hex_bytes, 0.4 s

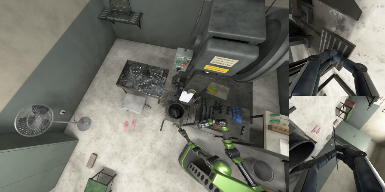R 594 1324 64, -91 32 -25, -10 -77 -63, 0, tips 0 -9 144, 12 4 145, -12 4 146. L 500 2004 52, 2 77 63, -3 63 -77, 0, tips 0 0 141, 12 -5 146, -12 -6 146. Base. Camera 2167, -8 94 33, 100 9 0

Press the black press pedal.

800800800800800800FFF8008008008008008008008008007FB8A98D1800800800FFF80081F80F8007EC80D8007F4804800800800
